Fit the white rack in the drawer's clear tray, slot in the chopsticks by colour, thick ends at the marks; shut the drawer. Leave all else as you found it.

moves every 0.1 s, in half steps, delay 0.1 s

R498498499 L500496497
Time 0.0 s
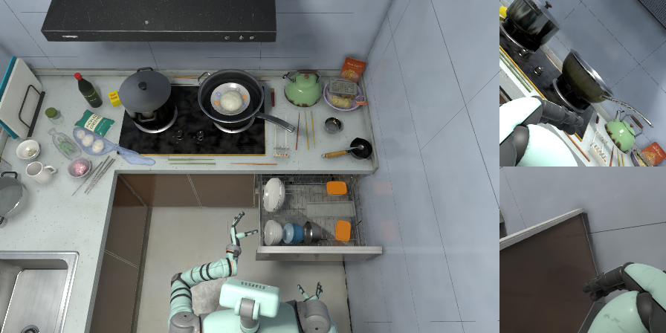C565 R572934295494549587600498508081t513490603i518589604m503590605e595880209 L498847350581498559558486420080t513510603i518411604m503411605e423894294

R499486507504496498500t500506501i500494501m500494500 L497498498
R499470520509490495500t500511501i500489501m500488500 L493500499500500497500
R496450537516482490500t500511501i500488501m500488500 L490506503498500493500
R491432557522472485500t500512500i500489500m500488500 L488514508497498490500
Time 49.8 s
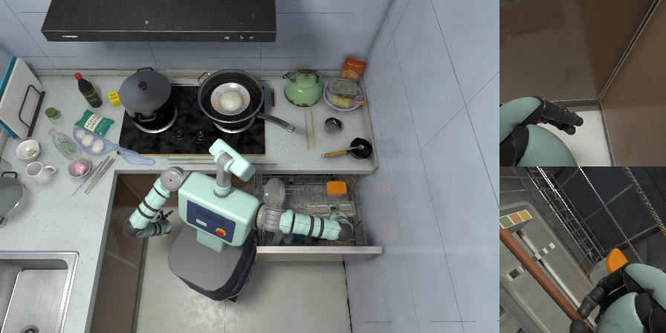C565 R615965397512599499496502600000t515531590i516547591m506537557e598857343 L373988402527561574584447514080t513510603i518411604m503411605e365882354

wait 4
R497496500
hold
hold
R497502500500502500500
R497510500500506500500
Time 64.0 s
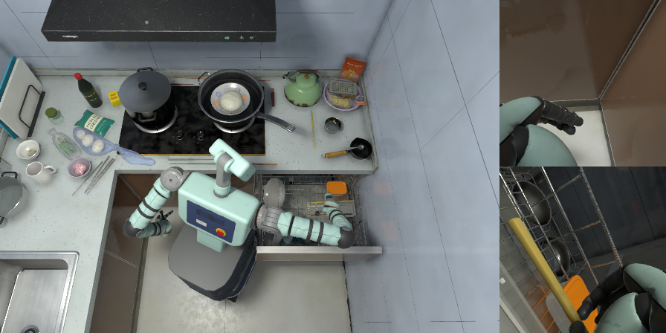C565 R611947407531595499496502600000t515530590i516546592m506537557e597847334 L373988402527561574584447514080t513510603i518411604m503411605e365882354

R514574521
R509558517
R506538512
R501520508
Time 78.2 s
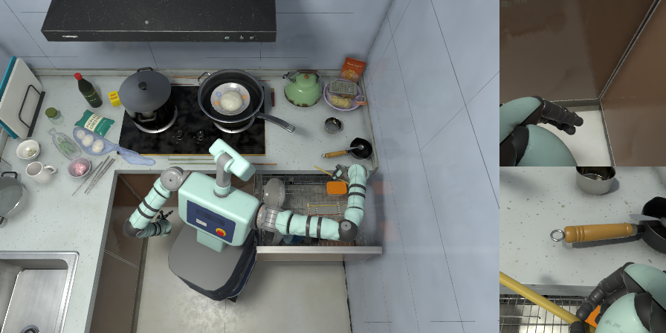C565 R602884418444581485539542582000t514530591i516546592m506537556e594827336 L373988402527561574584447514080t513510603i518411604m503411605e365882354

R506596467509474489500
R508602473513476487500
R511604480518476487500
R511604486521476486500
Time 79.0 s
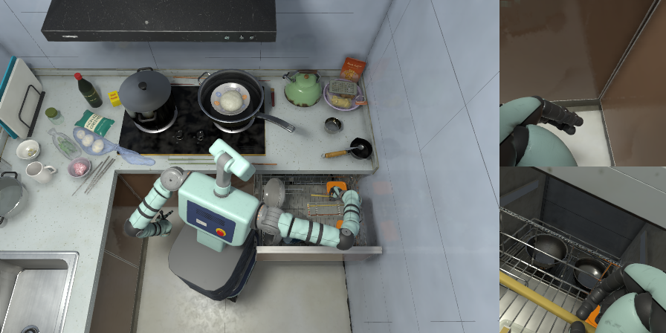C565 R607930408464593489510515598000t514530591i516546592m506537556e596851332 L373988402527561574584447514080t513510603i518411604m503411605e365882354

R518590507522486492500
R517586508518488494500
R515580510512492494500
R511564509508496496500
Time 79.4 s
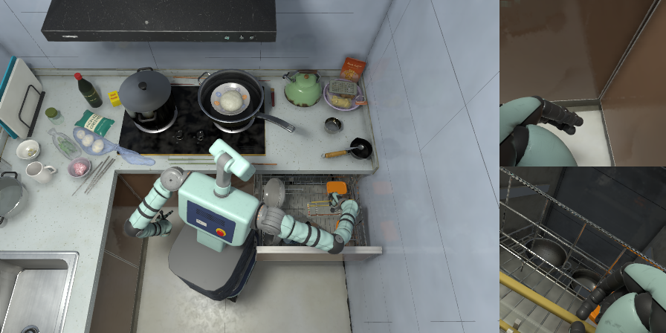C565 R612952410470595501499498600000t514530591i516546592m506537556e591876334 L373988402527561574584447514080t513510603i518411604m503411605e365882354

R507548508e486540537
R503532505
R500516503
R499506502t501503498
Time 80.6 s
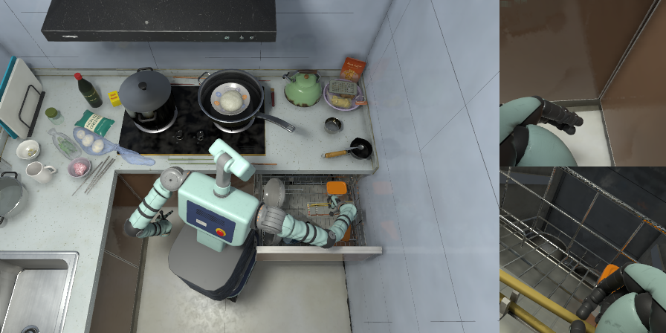C565 R614966412471596504497495600000t515530590i516546592m506537556e587887342 L373988402527561574584447514080t513510603i518411604m503411605e365882354

hold
hold
R497504500502504501500
R497512500502508501500
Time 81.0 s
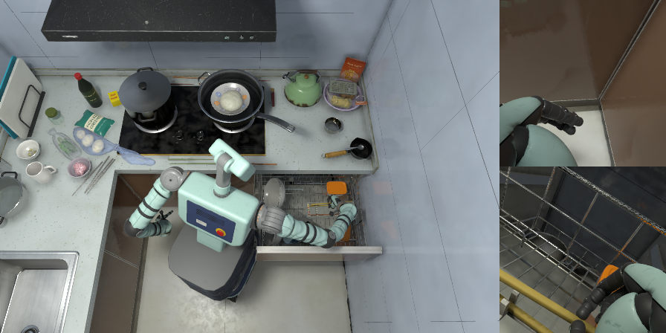C565 R614965412471596504497495600000t515530590i516546592m506537556e587887342 L373988402527561574584447514080t513510603i518411604m503411605e365882354

R498514499500508500500
R498512499500506500500
hold
hold
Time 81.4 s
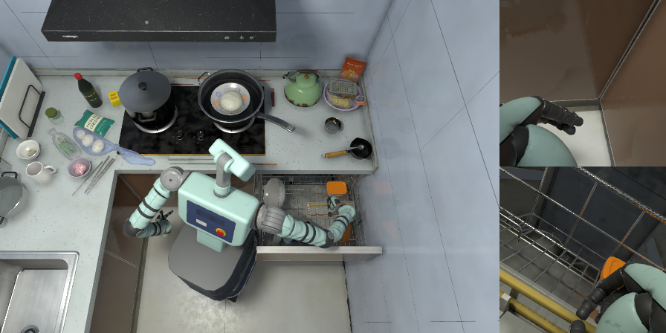C565 R613969412470595506503494600000t515530590i516546592m506537556e586890343 L373988402527561574584447514080t513510603i518411604m503411605e365882354

R498496499
hold
hold
R498496499500498503500
R500496497499498504500
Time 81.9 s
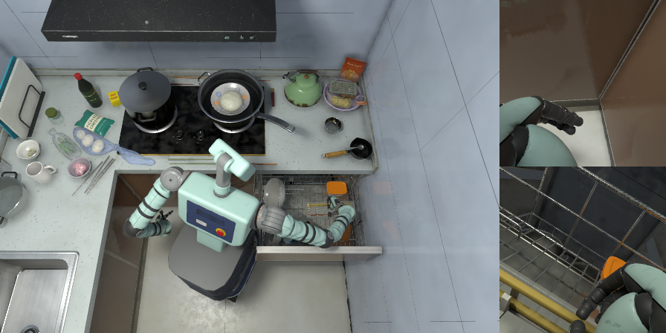C565 R613969412470595506502494600000t515530590i516546592m506537556e586890343 L373988402527561574584447514080t513510603i518411604m503411605e365882354

hold
hold
Rt500501499i500498499
Rt500501500i500499500
Rt500499500i500501500
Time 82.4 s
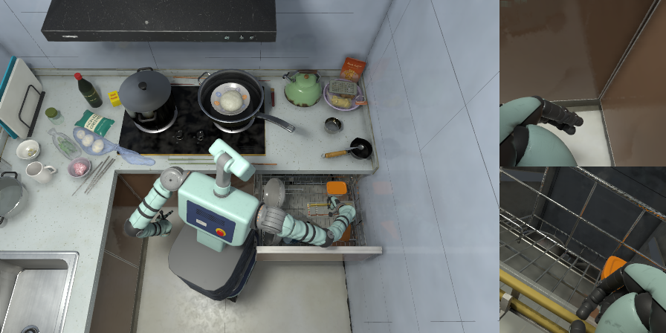C565 R614969412468595506502495600000t515530590i516546592m506537556e586890344 L373988402527561574584447514080t513510603i518411604m503411605e365882354

Rt500499500i500502500
Rt500498500i500502500
Rt500497500i499503500
Ri499505500m500500502
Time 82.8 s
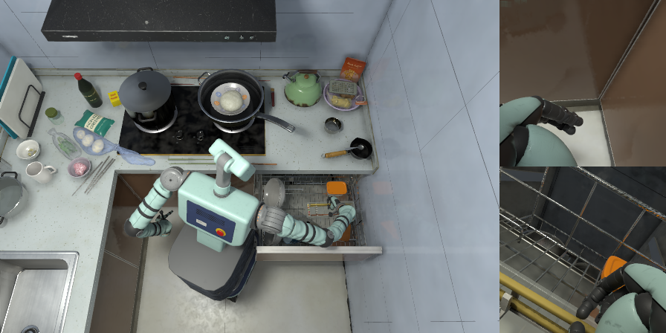C565 R614969412468595506502495600001t515529590i515548592m506537556e586890344 L373988402527561574584447514080t513510603i518411604m503411605e365882354

Rt500499500m500499504
Rm500499504
Rm500500503
hold
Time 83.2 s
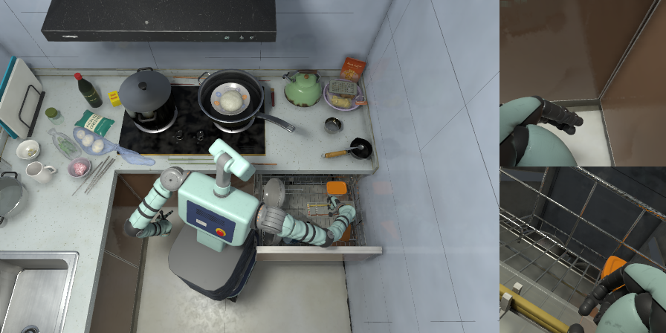C565 R614969412468595506502495600005t515527590i515552592m506536560e586890344 L373988402527561574584447514080t513510603i518411604m503411605e365882354

R499494502
R499490502
R498482499i500500499m500500501
R498474499
R498466499
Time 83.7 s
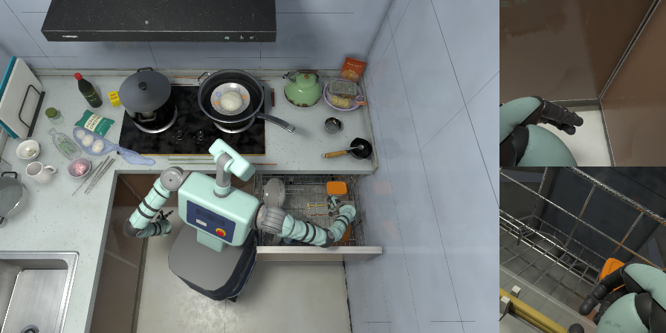C565 R614967412469595506502495600006t515527590i515553592m506537561e586889343 L373988402527561574584447514080t513510603i518411604m503411605e365882354

R501460498
R510450490
R521444483
R522450482
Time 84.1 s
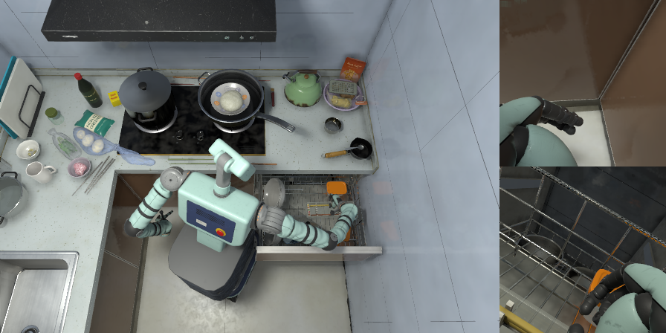C565 R615959411469595506502495600006t515527590i515553591m506537562e589883338 L373988402527561574584447514080t513510603i518411604m503411605e365882354

R517462488
R508478493
hold
hold
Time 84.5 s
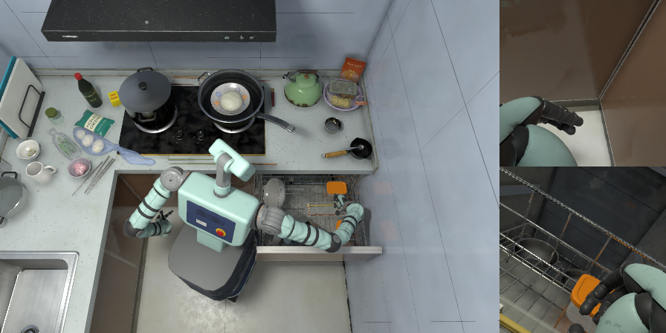C565 R619952408468595506502495600006t515527590i515553591m506537562e590878336 L373988402527561574584447514080t513510603i518411604m503411605e365882354

hold
R500476500
R504450498
R510420497498498499500
R516398500498494496500
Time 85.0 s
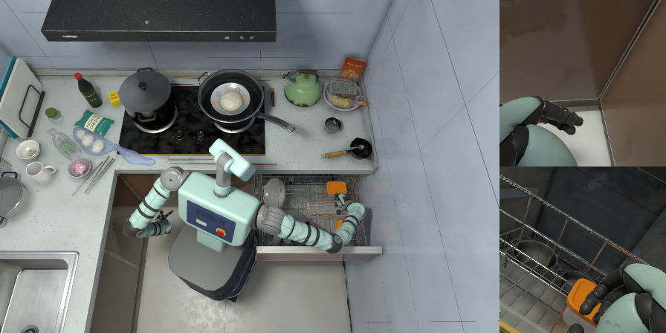C565 R620944408469595505502495600006t515527590i515553591m506537562e592871333 L373988402527561574584447514080t513510603i518411604m503411605e365882354

R519384502496488492500
R520378503492482488500
R521376509491480485500
R520374513494478482500
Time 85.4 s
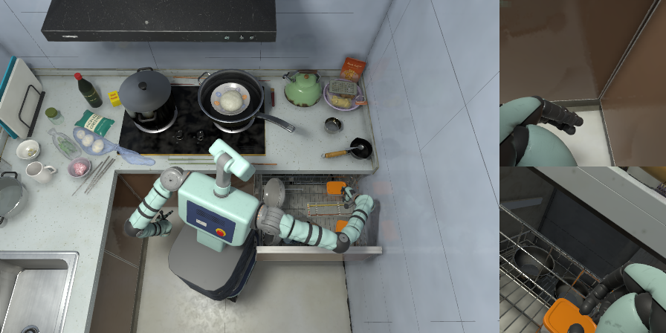C565 R624923408475597499493499600006t515527590i515553591m506537562e595858332 L373988402527561574584447514080t513510603i518411604m503411605e365882354

R515374517495478481500
R514372521498480480500
R510376526501480480500
R506382528502482481500
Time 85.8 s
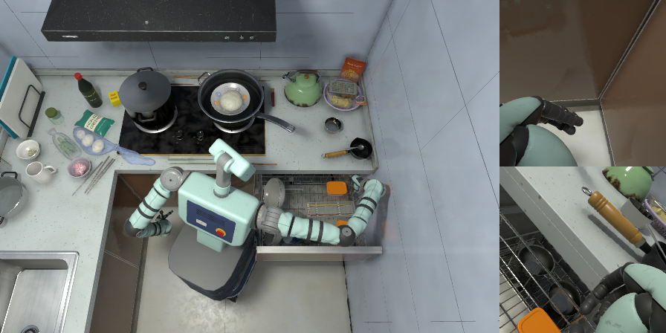C565 R629892413492599493476505597005t515527590i515553591m506537562e597842337 L373988402527561574584447514080t513510603i518411604m503411605e365882354

R501388531505482481500
R497392536506482479500
R493398541509484479500
R487402546512484482500
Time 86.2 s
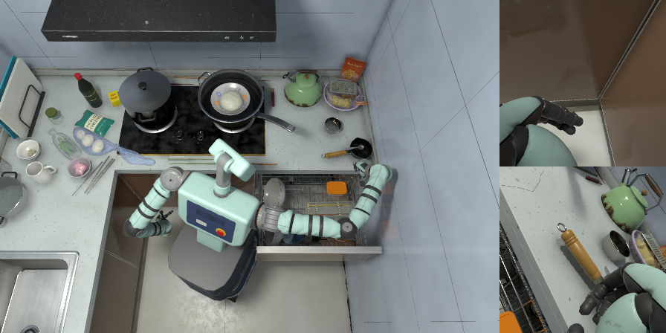C565 R630870420506600496464506593005t515527590i515553591m506537562e598839343 L373988402527561574584447514080t513510603i518411604m503411605e365882354

R480404551515482481500
R475406557518480481500
R466410562521480481500
R456416568522480482500
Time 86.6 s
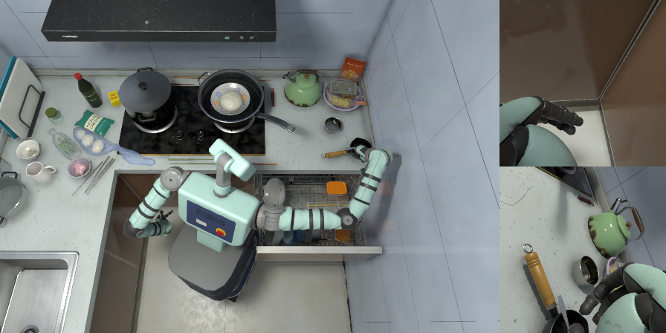C565 R627849432521597508452503588005t515527590i515553591m506537562e599837353 L373988402527561574584447514080t513510603i518411604m503411605e365882354

R449428570521482483500
R442438566518484487500
R441450548512488492500
R448460527508494496500
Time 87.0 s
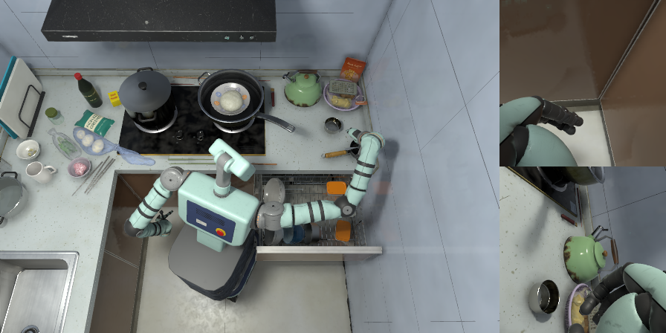C565 R617833448530592526440497580005t515527590i515553591m506537562e599836366 L373988402527561574584447514080t513510603i518411604m503411605e365882354

R465468508
R483476496503498500500
R492486494
hold
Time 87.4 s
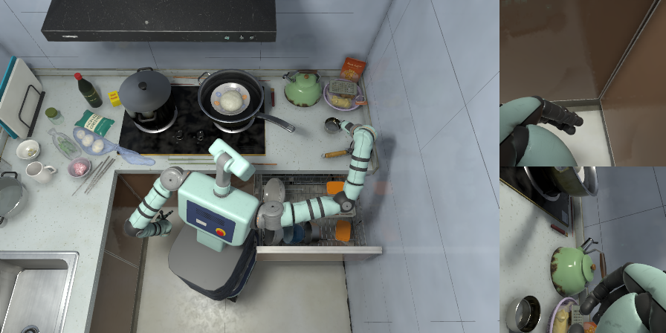C565 R609827451531590530438495578005t515527590i515553591m506537562e598834369 L373988402527561574584447514080t513510603i518411604m503411605e365882354

R498496499
hold
B500500501
B503501508
B508502522
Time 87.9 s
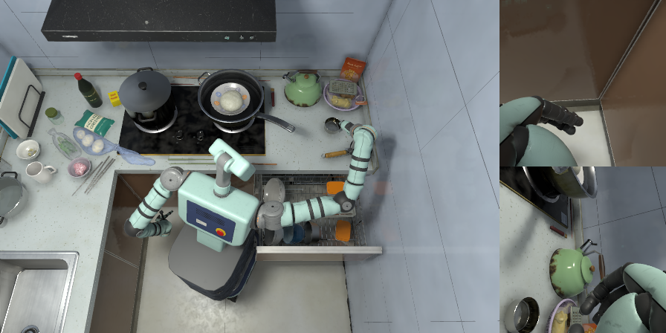C565 R609826452531590531437495578005t515527590i515553591m506537562e598834369 L373988402527561575584447514080t513510603i518411604m503411605e365882354

B512503537
B516505550
B520507560
B522507566
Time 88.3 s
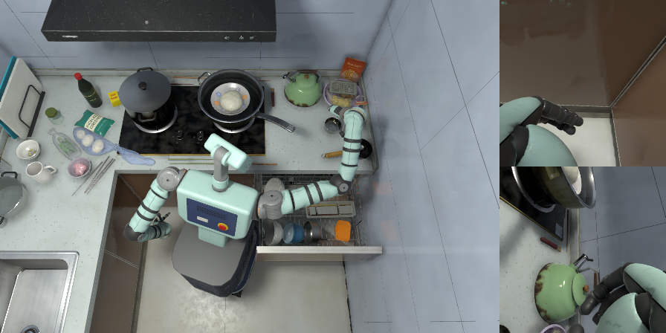C565 R596826477526590534428495569005t515527590i515553591m506537562e596834389 L368988397517561577581447524080t513510603i518411604m503411605e366882350

B522507569
B521507567
B520506561
B517505552
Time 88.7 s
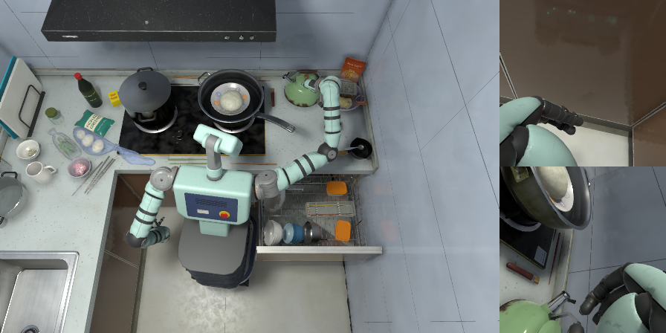C565 R568826513519590539415495553005t515527590i515553591m506537562e587834427 L362988388501561579574447541080t513510603i518411604m503411605e369882341

B513504539
B508503524
B503501510
hold
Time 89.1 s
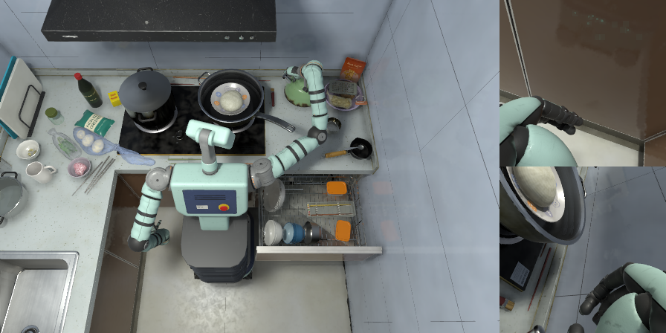C565 R551826529515590540410495544005t515527590i515553591m506537562e577834448 L359988383492561579570447548080t513510603i518411604m503411605e372882337

hold
hold
hold
hold
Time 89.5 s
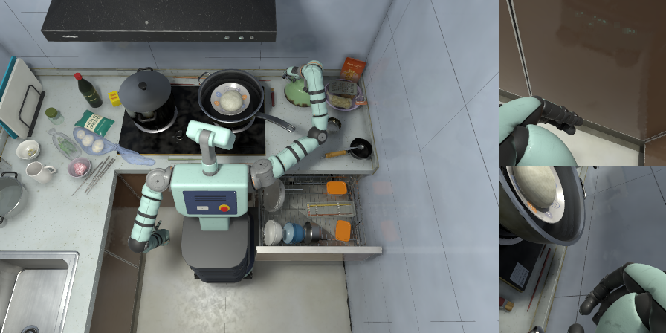C565 R552826528515590541410495544005t515527590i515553591m506537562e577834449 L359988383492561579570447548080t513510603i518411604m503411605e372882336

hold
hold
R498504499 L500504497
R498522503e502522507 L499516494e503516505
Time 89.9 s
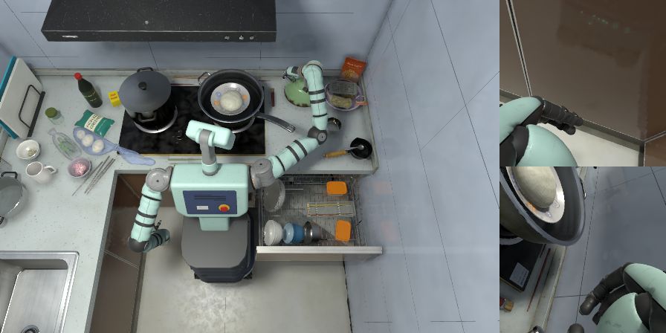C565 R552826528515590541410495544005t515527590i515553591m506537562e577834449 L359988383492561579570447548080t513510603i518411604m503411605e372882336

R499542504497500500500e505540509 L499532494497500500500e505528509
R501554506e509548507 L500544497e506540512
R500548503e511550506 L498546499e504542514
R498540499e507550511 L498542499e502540514
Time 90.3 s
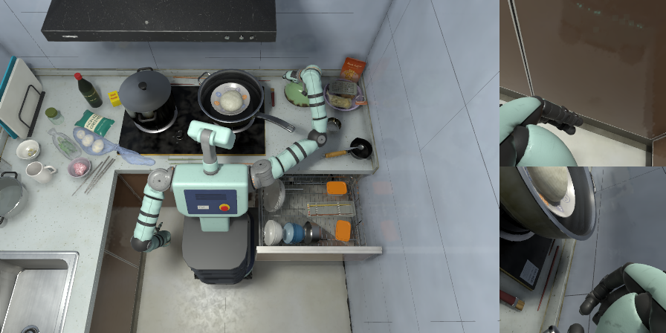C565 R552837530515591539410495544005t515527590i515553591m506537562e578841450 L359996382492562578570448549080t513510603i518411604m503411605e373888338

R498532496e505546509 L500536500e501536511
R498532493e505546509 L500538500e502538514
R498528493e505542509 L500536500e503534512
R499520492e503538510 L499530502e501530511
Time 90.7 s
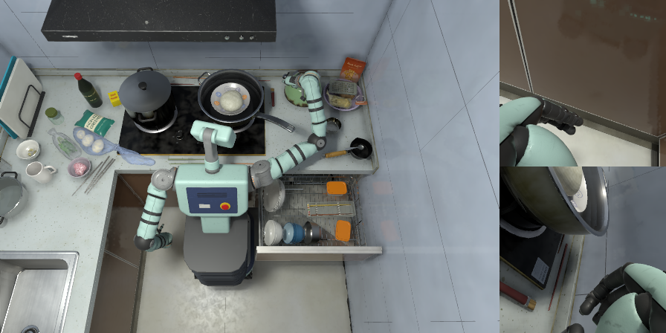C565 R552846530515591540410495544005t515527590i515553591m506537562e580852451 L359999382492562578570448549080t513510603i518411604m503411605e374897342

R499508492e502534514 L499520504503500500500e501522508
R499492492503500500500e499514507 L499506504e502510504
hold
R499492494
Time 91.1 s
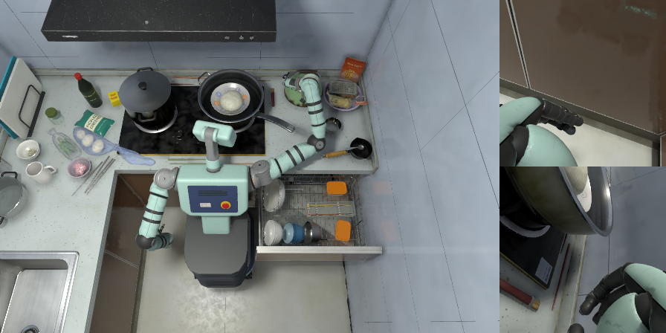C565 R552848529515590541410495544005t515527590i515553591m506537562e581858453 L359999383492561578570447548080t513510603i518411604m503411605e374901343

hold
hold
Rt501500501i500501501
Rt514507502i499508506m499498507
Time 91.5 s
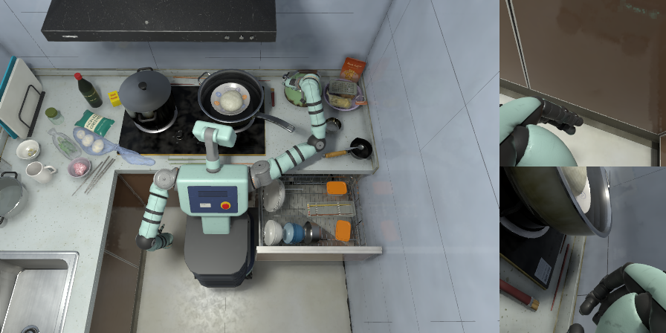C565 R552847528515590541410495544006t515527590i515553591m506537562e581858452 L359999383492561579570447548080t513510603i518411604m503411605e374901343

Rt532521498i500534508m498513531
Rt538535488i502557496m497552542
Rt526544476i507554485m499588517
Rt502544472i507530486m500576495
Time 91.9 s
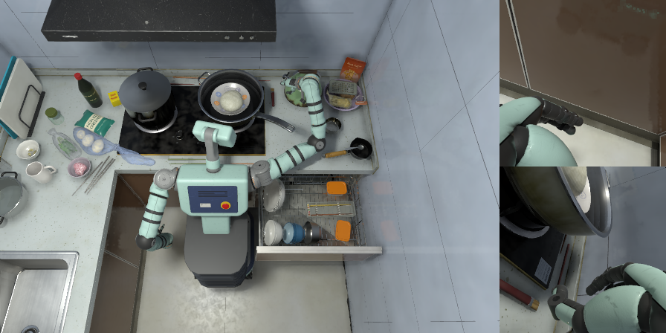C565 R552847528515590541410495544018t551550587i515598597m503565603e581858453 L359999383492561579570447548080t513510603i518411604m503411605e374901343

R498498499t492530479i506509493
Rt493514489i503505495
Rt495501501i502500500m500494505
Rt494493510i502492507m500449516
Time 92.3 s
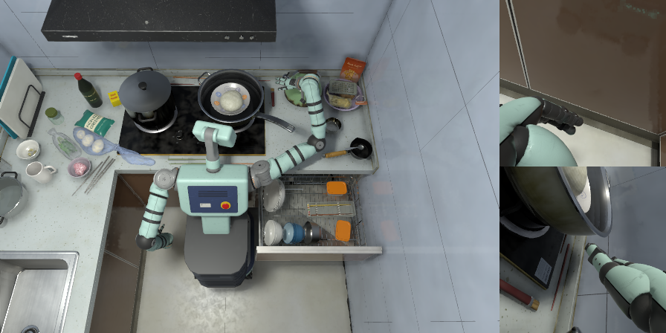C565 R552848528515590541410495544022t551586561i522617584m504624590e581858453 L359999383492561579570447548080t513510603i518411604m503411605e374901343

Rt489486515i502479516m501415492
Rt482482514i502481513m501423457
Rt483488509
Rt488493503i500492504
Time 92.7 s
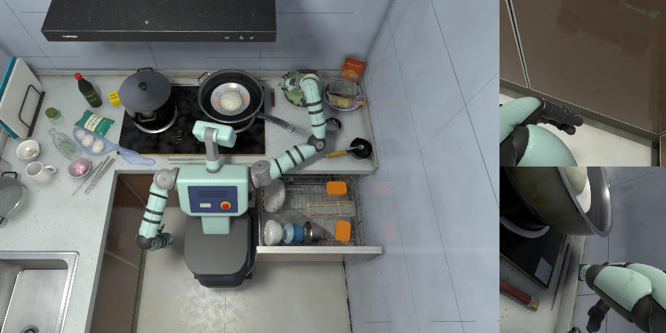C565 R552848528515590541410495544000t535571578i524599599m505535573e581858453 L359999383492561579570447548080t513510603i518411604m503411605e374901343

Rt496498500
Rt499498500m500500495
R496500502t500498500i500498501m500501496
R487510513499498504500t500498500
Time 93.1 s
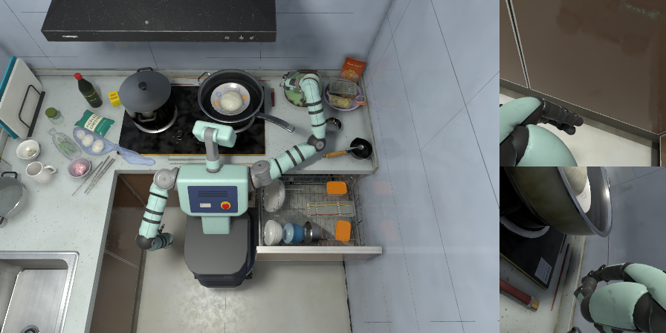C565 R552848528515590541410495544000t528567579i524593602m505533556e581858453 L359999383492561579570447548080t513510603i518411604m503411605e374901343

R476520530497496510500
R467528551494490521500
R457532570492488529500
R447534583493490525500
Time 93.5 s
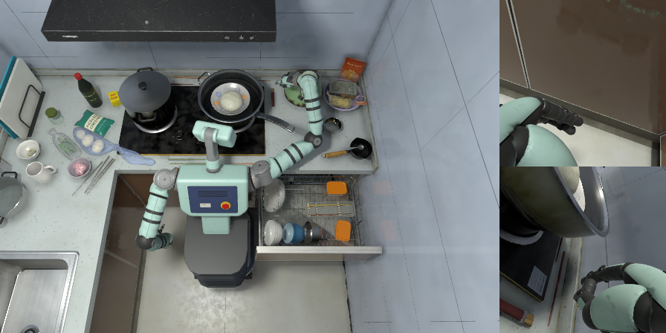C565 R546853537502593537409486540000t528566579i524592602m505534554e578862459 L359999383492561579570447548080t513510603i518411604m503411605e374901343

R437534585497492513500
R428538583502500497500
R424544580508506486500
R419554573509506482500
